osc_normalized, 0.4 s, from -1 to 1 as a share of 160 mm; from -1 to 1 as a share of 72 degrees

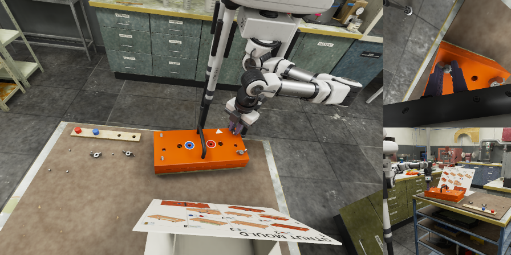R 581 -114 99, 0 1 -100, 72 70 0, 16. Base. Camera 1061 -318 649, -65 5 -76, -4 99 10

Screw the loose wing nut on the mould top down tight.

[0.000, 0.000, 0.000, -0.004, -0.004, -0.002, 0.30, 0.000, 0.000, 0.000]
